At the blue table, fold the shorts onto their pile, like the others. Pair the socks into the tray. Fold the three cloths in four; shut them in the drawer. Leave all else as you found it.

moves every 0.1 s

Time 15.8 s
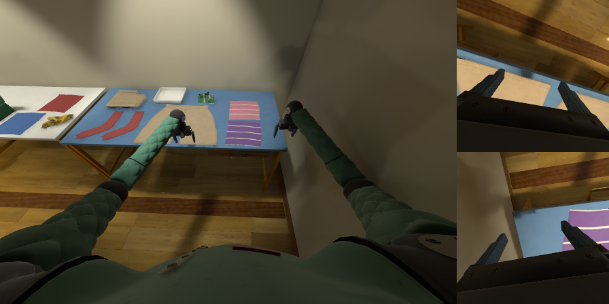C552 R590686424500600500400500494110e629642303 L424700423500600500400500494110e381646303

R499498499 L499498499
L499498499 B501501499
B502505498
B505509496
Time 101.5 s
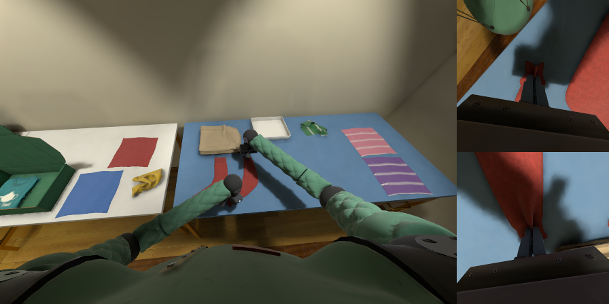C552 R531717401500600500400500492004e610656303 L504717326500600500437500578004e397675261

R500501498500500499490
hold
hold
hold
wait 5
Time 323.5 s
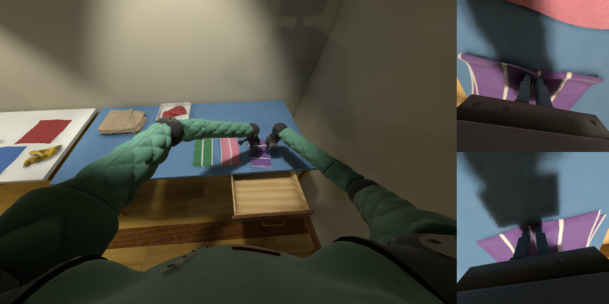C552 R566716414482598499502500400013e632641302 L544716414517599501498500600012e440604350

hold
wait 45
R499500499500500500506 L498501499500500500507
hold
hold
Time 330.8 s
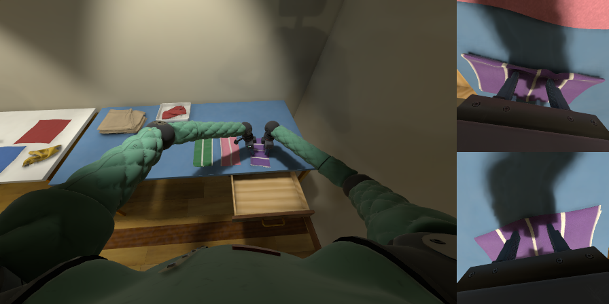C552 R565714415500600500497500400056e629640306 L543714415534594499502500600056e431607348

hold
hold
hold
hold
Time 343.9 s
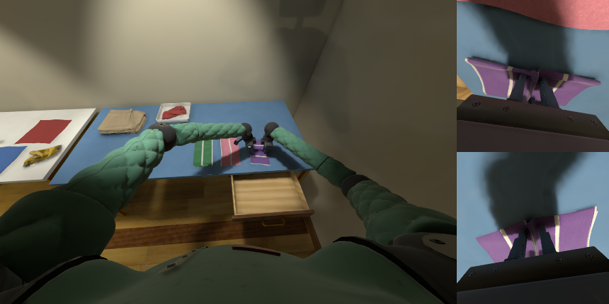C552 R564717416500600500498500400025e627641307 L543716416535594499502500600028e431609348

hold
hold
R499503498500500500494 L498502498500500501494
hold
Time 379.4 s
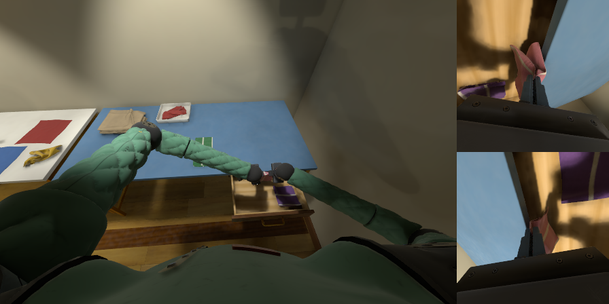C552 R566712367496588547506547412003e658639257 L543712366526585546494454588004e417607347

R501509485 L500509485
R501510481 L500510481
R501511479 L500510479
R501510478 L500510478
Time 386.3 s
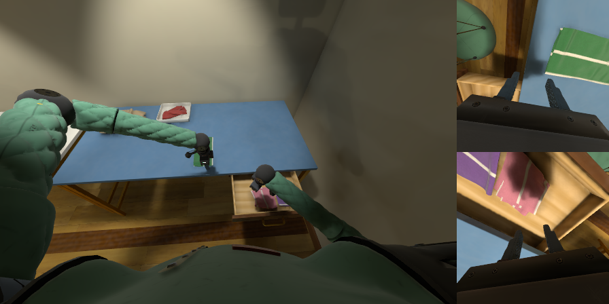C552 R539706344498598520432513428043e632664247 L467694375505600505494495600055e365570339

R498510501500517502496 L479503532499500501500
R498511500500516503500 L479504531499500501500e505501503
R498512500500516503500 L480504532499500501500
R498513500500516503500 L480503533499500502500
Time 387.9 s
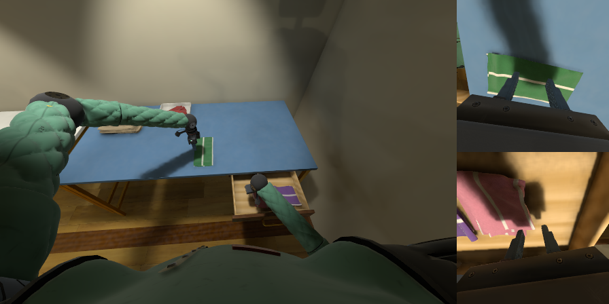C552 R537731346499598521403504478036e610676231 L443700414500600500493500600055e369573340

hold
L501499500
R501500499 L502499499e508502504
hold
hold
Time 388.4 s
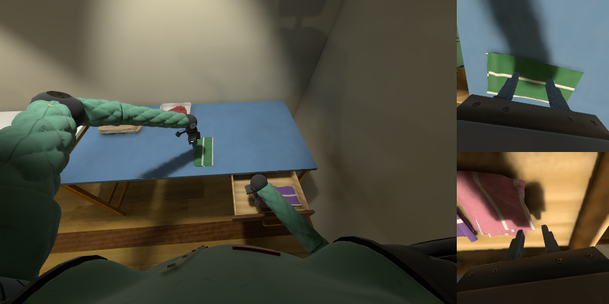C552 R537732346499598520403504478036e610676231 L443701414500600500493500600055e370572341

L500498499
hold
R500503500
R500511501
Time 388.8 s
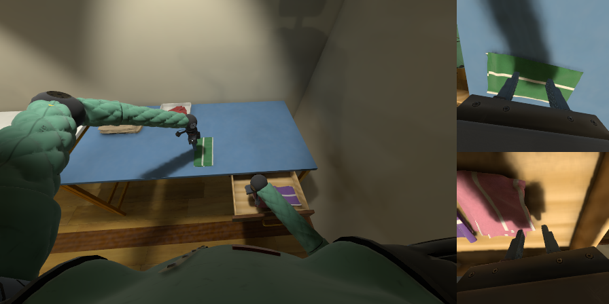C552 R537733346499598521403504478036e610676231 L443700414500600500493500600055e369573341

R500517501
R500519501
R500514500
R500506500
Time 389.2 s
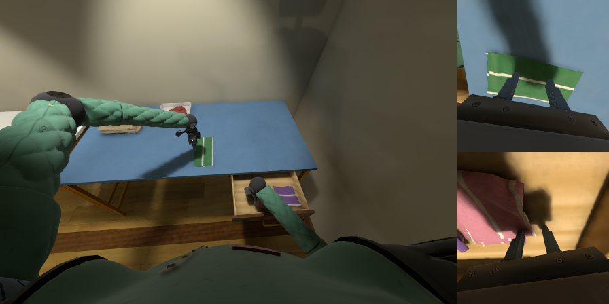C552 R537740347499598520403504478036e609677231 L443701414500600500493500600055e369573341

hold
hold
hold
R502499499500500501493
R503499500500500501487
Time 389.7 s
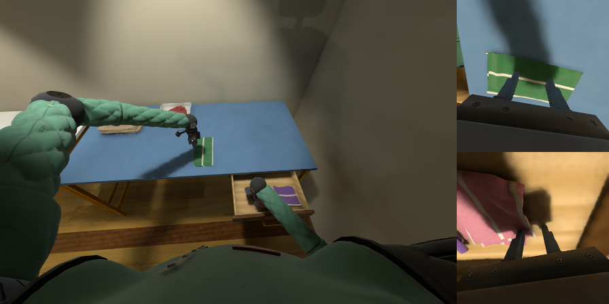C552 R538741347499598520403503478036e609677231 L443700414500600500493500600055e369572341

R503499500
R503499500500500500487
hold
R503499500500500500495
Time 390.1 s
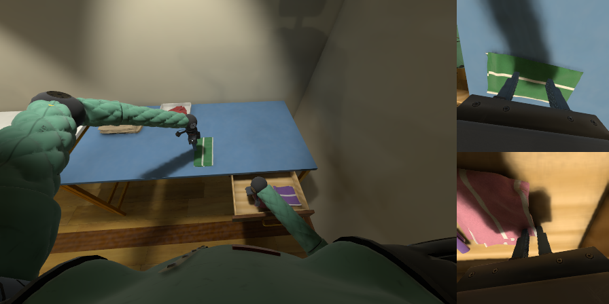C552 R539741347498598520403503478012e610676231 L443700414500600500493500600055e369573341

R503499500
R503499500501500500496
R503499500
R503499499500500500495
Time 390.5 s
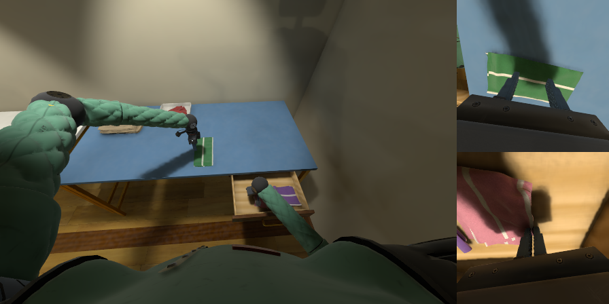C552 R540741348498598521403503478002e610676231 L443701414500600500493500600055e369573341

R503499499
R503499500
hold
hold
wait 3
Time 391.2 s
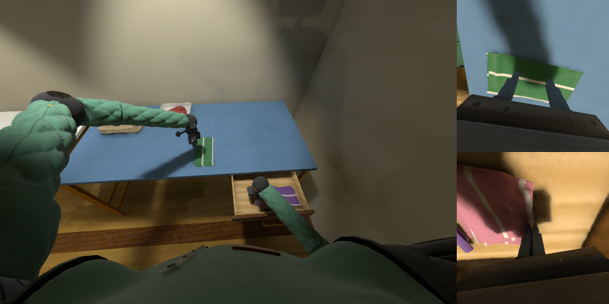C552 R541741348498598521403503478002e611676231 L443701414500600500493500600055e369573341

R501497500500502500500
R502496502500503500500
R503494504500505501500
R504493505500506501500
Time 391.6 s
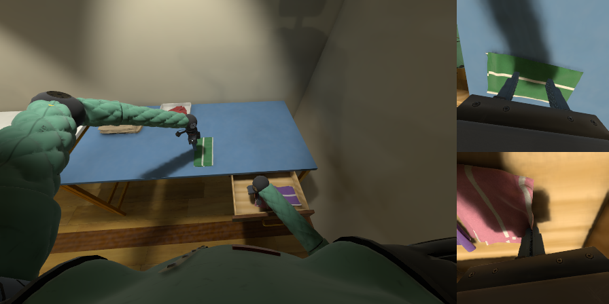C552 R541740348499598521402503481002e610676231 L443700414500600500493500600055e369573341

R504495506500507501500
R504498507500507502500
R505500507500507502500
R506501507500507501500
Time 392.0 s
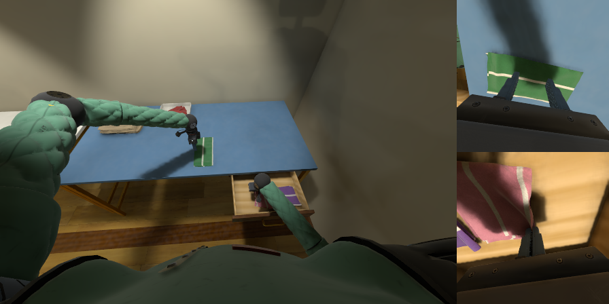C552 R543739352498598520400500492002e607677231 L443701414500600500493500600055e369572341

R504501506500505501500
R503500504501504501500
R502499502
R501499500500501500500
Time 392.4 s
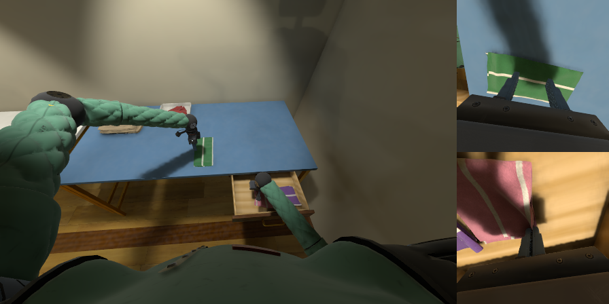C552 R545739354498598521400499498002e606678231 L443701414500600500493500600055e369572341

hold
hold
R499499499500500500510
R498499499500500500513
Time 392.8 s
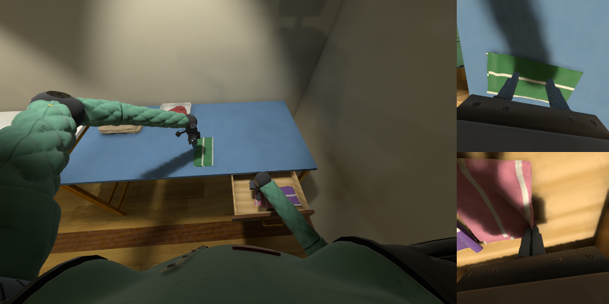C552 R544739354499598521400499499010e605678231 L443700414500600500493500600055e369572341

R498499499
R497498499500500500510
R497498499
R497499499500500500505
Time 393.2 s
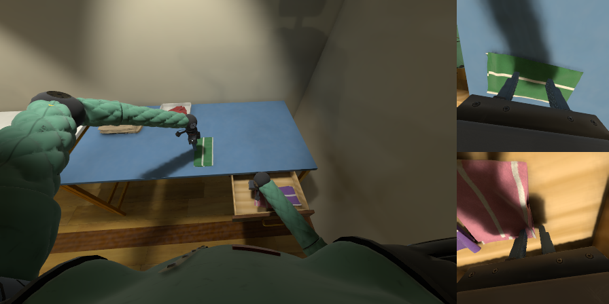C552 R543739354499598520400499498025e605678231 L443700414500600500493500600055e369572341

R498499499
R498499499
hold
hold
hold
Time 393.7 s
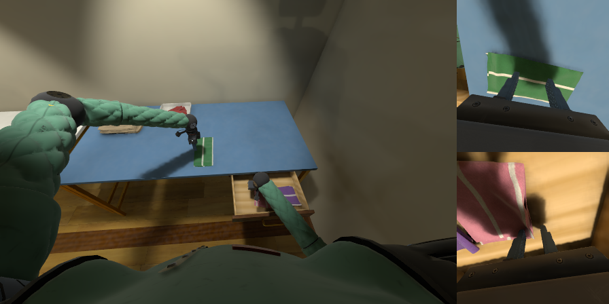C552 R542739354499598520400499499030e604678231 L443701414500600500493500600055e369572341

R500489497
R500477495500499500503
R499466491501496499500
R498458487501492498507
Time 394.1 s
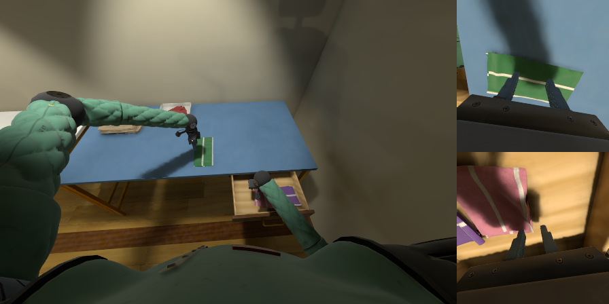C552 R542731352499598521400500496033e606678231 L443701414500600500493500600055e369572341

R496457484500488498500
R496460483500485497503
R497469485500487497500
R499477489500491498500
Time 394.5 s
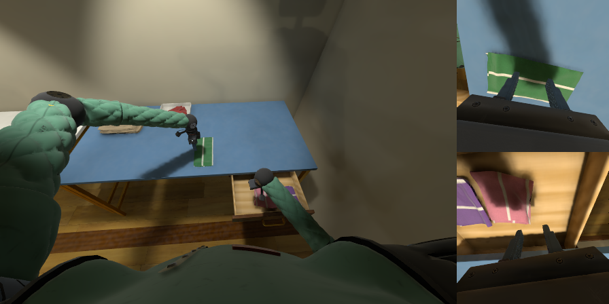C552 R541714346499598521403504477040e615674232 L443700414500600500493500600055e369573341

R499488494499495499500
hold
hold
hold
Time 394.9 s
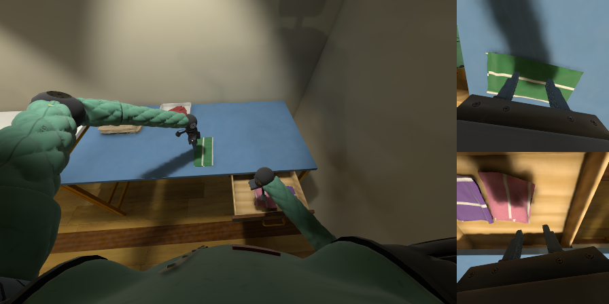C552 R540712344499598520404504473040e617673233 L443701414500600500493500600055e369573341

R495496503500497500500 L500499499
R490492507500493499505 L500501499
R484488513500488498500 L500502500
R480486516499484497505 L501503500
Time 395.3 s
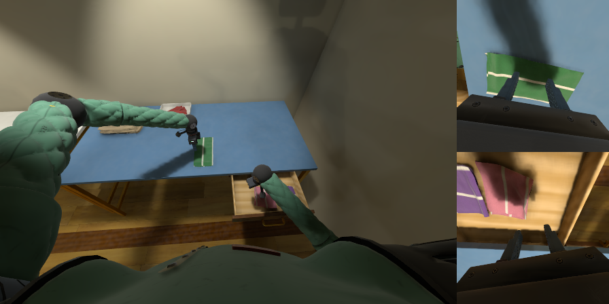C552 R536709348498598520407506463045e616673239 L443701415500600500493500600055e370573341

R478485518499483496500 L501503500
R478485517499483497504 L500503500
R477484517500483497500 L500503500
R477484518500482497503 L500502499
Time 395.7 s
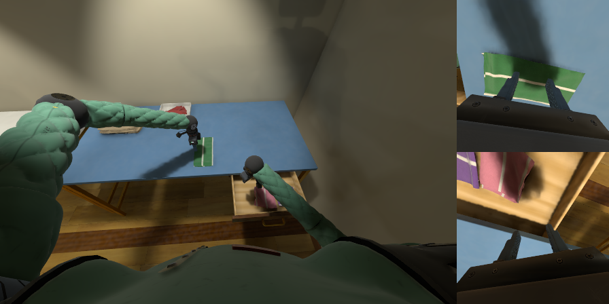C552 R527703355499598519420510441053e614672255 L443704415500600500493500600055e371575341

R476486520499483498500 L501502499
R474488523499483500500 L500503500
R472493526499483502500 L501503501
R470496531500482503500 L501503500
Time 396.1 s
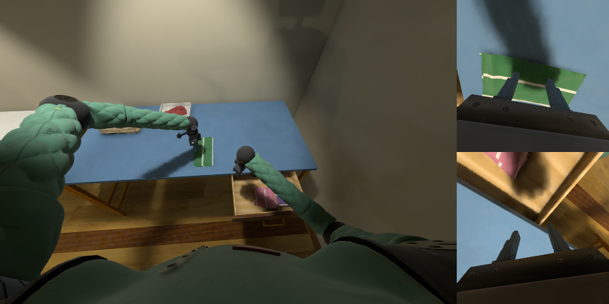C552 R515699366495599516438510422056e609671272 L444705415500600500493500600055e372576341

R468498533500483504500 L501503500
R468499534499484505500 L501503499
R467500535499484506500 L501503499
R467500535499483506500 L501503500
